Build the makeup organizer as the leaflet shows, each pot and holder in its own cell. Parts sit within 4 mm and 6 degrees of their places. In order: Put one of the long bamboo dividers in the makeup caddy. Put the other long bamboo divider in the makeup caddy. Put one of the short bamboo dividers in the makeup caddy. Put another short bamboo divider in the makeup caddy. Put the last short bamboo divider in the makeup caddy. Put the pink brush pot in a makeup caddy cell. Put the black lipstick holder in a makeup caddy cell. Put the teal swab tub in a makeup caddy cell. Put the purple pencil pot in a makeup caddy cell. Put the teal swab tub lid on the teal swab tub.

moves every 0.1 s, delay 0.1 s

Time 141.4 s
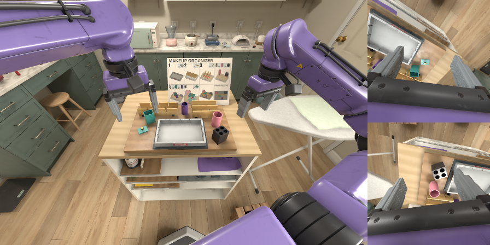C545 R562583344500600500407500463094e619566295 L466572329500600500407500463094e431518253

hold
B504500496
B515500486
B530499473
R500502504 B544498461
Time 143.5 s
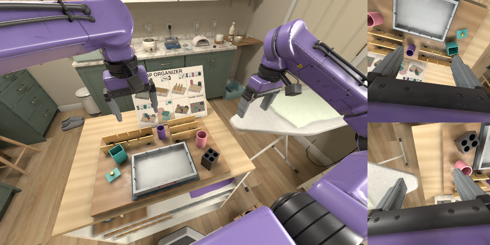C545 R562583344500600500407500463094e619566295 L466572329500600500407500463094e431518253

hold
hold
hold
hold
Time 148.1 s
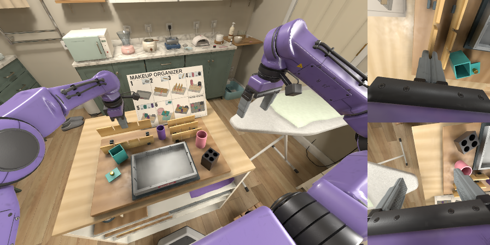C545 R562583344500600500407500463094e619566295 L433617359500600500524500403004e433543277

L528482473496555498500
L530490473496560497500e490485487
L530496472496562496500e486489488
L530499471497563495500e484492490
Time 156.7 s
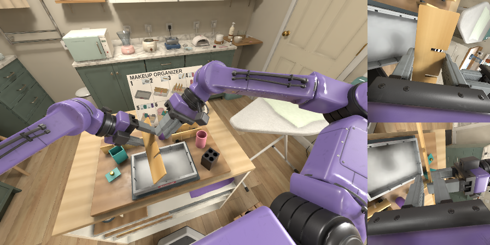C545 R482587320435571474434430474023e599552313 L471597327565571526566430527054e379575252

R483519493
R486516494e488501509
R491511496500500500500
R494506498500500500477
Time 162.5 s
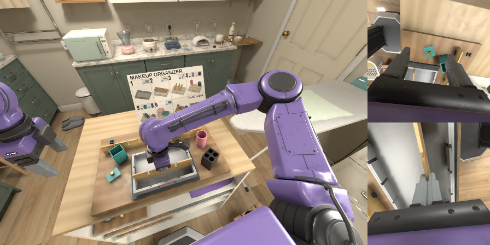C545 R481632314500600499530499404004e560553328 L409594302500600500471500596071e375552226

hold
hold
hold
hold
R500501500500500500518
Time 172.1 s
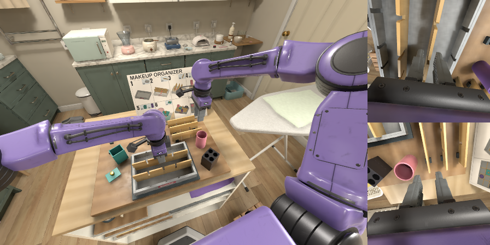C545 R518612367500600499470500595028e574529310 L477633326500600500470500596022e412556277

R499501500 L485461499500497500506e489484487
R493505498 L469461499500485500500e481478479
R484510495 L454467498500471500506e475477473
R472517491 L442477498500459500500e471478468
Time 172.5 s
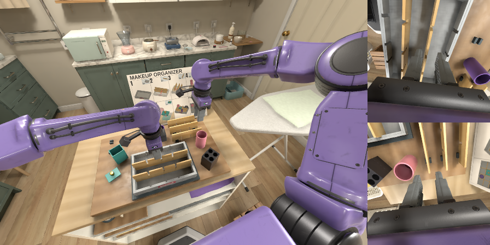C545 R518612367499600499470500595028e573529310 L472623326500600500466500594028e409552274

R464523488 L436486497500452500507e470481466
R465522488 L433491497499449500500e472485466
R472518490501501500500 L432493497499448500506e474487467
R483510494 L433494497499448500500e477489467
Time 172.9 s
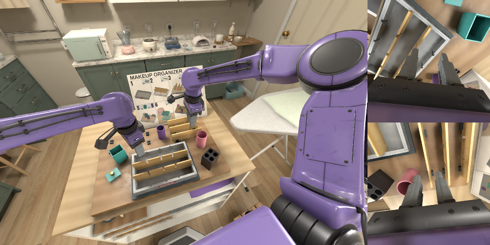C545 R510618364500600499470501595028e566530313 L456617326500600501431500573041e399545263

R492505497 L433494497500448500507e480490468
R498502499500500500500 L433494497500448500500e483491470
L433494497500448501507e486492472
L433494497499448501500e488493475
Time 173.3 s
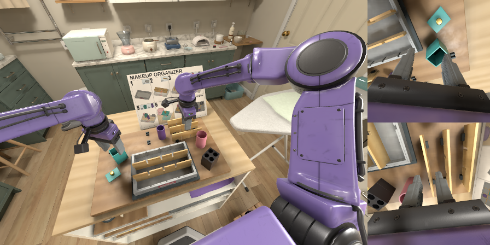C545 R504621362500600500471500596028e562530314 L431615325501600501401501515054e392542252

L434495497499449500505e490495478
L438494497499452500500e492496482
L444495497500457500500e494497485
L456496498500466501500e497497490
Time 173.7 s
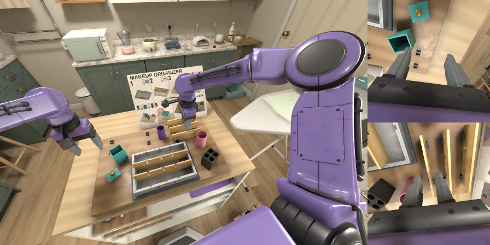C545 R504621362500600500471500596028e562530314 L410613324501600500409501459066e388540245

L469497499500476501500
L483498500500486501500
L492499500
hold
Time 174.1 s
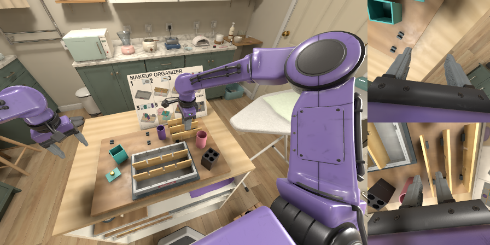C545 R504621362500600500471500596028e562530314 L398612323500600500427500432066e387540242

hold
hold
R500507500
R500515500
R500527499
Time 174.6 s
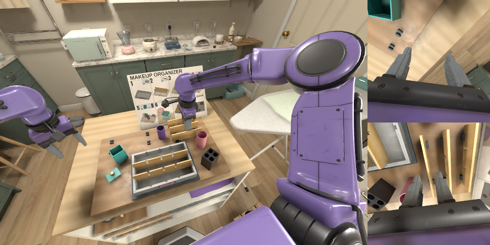C545 R504621362500600500471500596028e562530314 L397612323500600500428500430066e387539242

R500533499e495512511
R500533499
R499526499
R500515499
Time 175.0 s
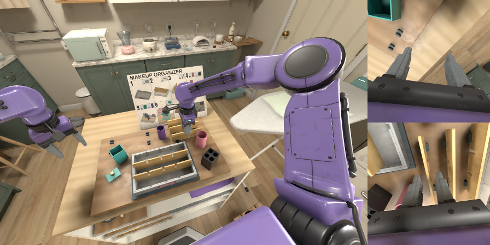C545 R504631362500600500471500596028e560533317 L397612323500600500428500430066e387539242

R500507499500500500472
hold
hold
hold
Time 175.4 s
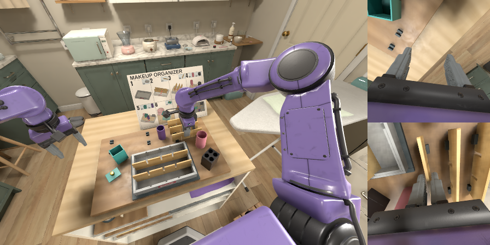C545 R504635362500600500471500596004e559535318 L397612323500600500428500430066e387539242

R500498500
R500491500
R499481499
R496466496
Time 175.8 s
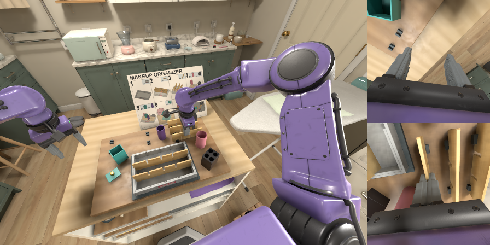C545 R504634362500600500471500596004e559535318 L397612323500600500428500430066e387539242

R491454490500497500500e507483484
R480453477500483500500e506484485
R470460464500467500500e503489489
R461474453500452500500e497495495
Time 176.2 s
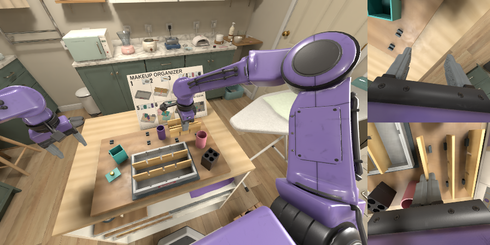C545 R501622359500600500467500594004e561530313 L397612323500600500428500430066e387539242

R456485448500444500500e492500500
R454492445499440500500e487504505
R453495445499438500500e482507508
R453497444499437500500e478509509
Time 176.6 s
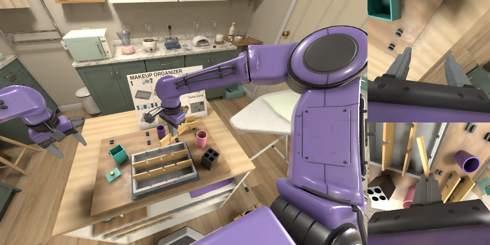C545 R488615343500600501421500561004e559528312 L397612323500600500428500430066e387539242

R453497445500438500500e474511509
R455500447500445501500e471511508
R460503452499455501500e470511506
R470509464499471501500e474509504
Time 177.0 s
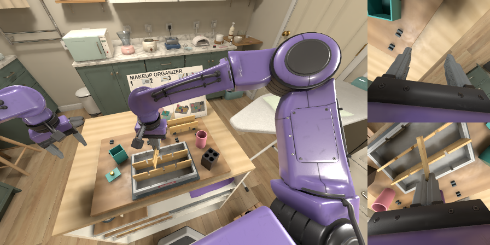C545 R473614326501600501400501496004e551531315 L397612323500600500428500430066e387539242

R481512477499485500500e481507502
R491510488
hold
L500499500
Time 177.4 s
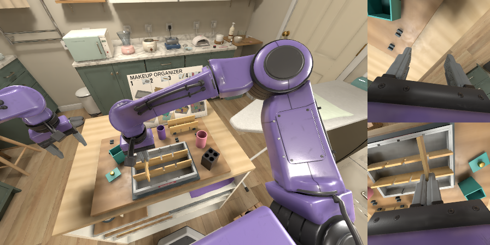C545 R465617316500600500404500471004e544534316 L397612323500600500428500430066e387539242

R500501500
hold
hold
hold
R501501500
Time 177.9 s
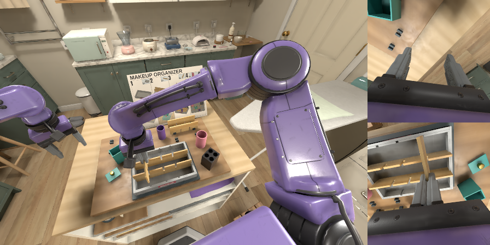C545 R465618316500600500404500471004e543534316 L397612323500600500428500430066e387539242

R501504500
R501507501
R500510501
R500514500
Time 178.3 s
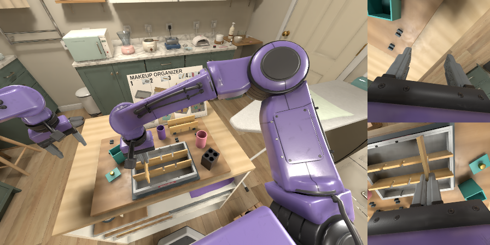C545 R465619316500600500404500471004e543534316 L397611323500600500428500430066e387539242

R500518500
R500520500
R500520500e496509506
R500522499e495510507
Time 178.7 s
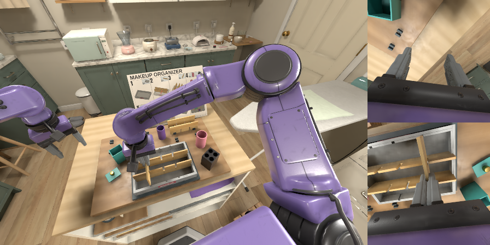C545 R465625316500600500404500471004e542536317 L397612323500600500428500430066e387539242

R500524499
R500522500
R501517500
hold
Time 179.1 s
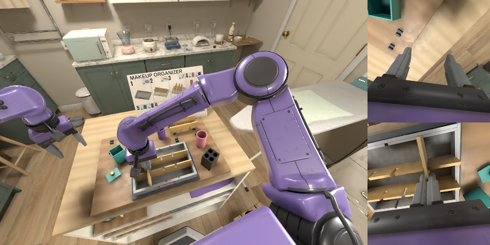C545 R465632316500600500404500471004e539539319 L397612323500600500428500430066e387539242

R500504500
R500501500
hold
hold
R500500500500500500518
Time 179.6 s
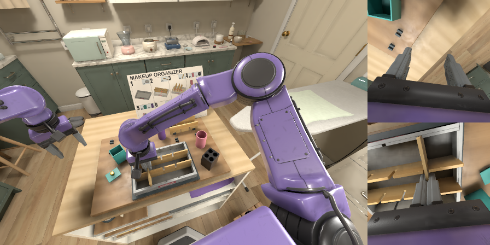C545 R465634316500600500404500471004e539540319 L397612323500600500428500430066e387539242

R500499500
R500492500
R501482500
R503468504e514489496
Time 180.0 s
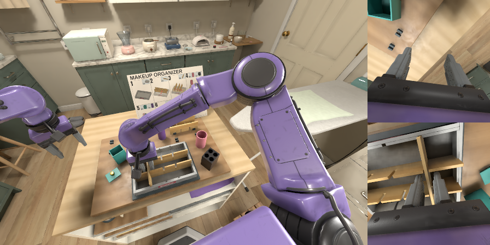C545 R465634316500600500404500471022e539540319 L397612323500600500428500430066e387539242

R506457509500498500500e521488496
R515458523500489500500
R524465537500477500503
R532481549500465500500
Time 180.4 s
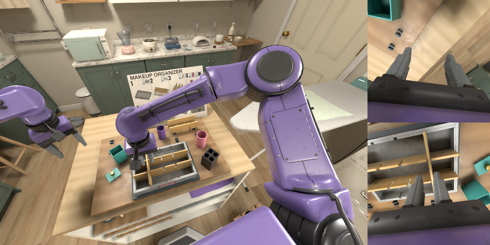C545 R466622319500600500405500468022e545536318 L397612323500600500428500430066e387539242

R536493556500458500500e542527520
R538502559500454500500e540533520
R539505559500453499500e537535518
R539507559501453499500e533534514
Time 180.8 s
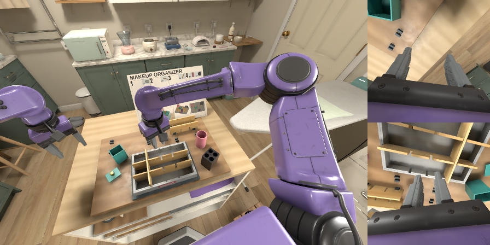C545 R477617335499600500427499432025e558543323 L397612323500600500428500430066e387539242

R539507559501453499503e529533511
R538507559501453500500e525532509
R538507558501453500500e521530507
R536507555501455500500e517526505
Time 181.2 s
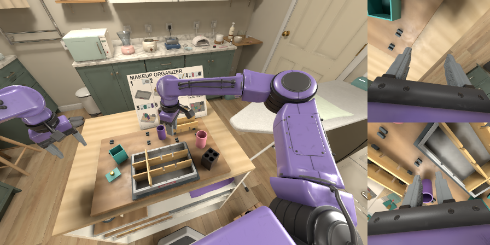C545 R489619354499600500472499404028e568554328 L397612323500600500428500430066e387539242

R533506550501459500500e511524505
R526504539501468499500
R518503528501477499500
R510502515501487499500
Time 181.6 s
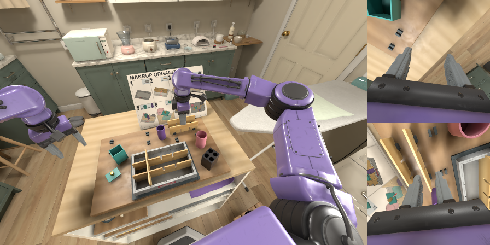C545 R500621371499600499518500402028e573562329 L397612323500600500428500430066e387539242

R504501507
R501500502500498500500
hold
R500500500
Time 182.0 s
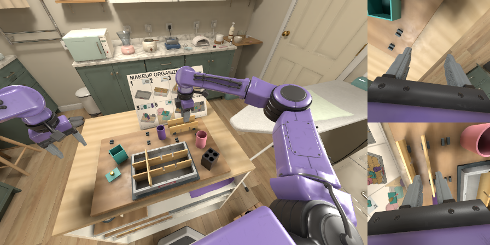C545 R503621375500600500530500404028e573563329 L397612323500600500428500430066e387539242

hold
R500504500
R500511500
R500521499
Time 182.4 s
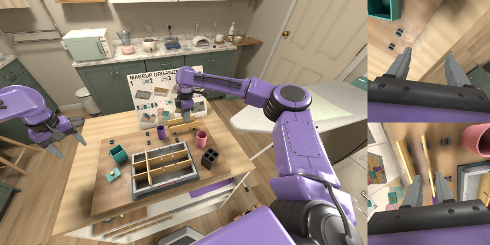C545 R503621375500600500530500405028e573563330 L397612323500600500428500430066e387539242

R500531499
R501533499
R501530499
R501520500
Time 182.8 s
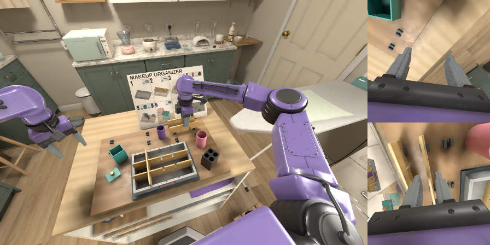C545 R503631375500600500530500404028e573566330 L397612323500600500428500430066e387539242

R500511500
R500504500501500500472
hold
hold
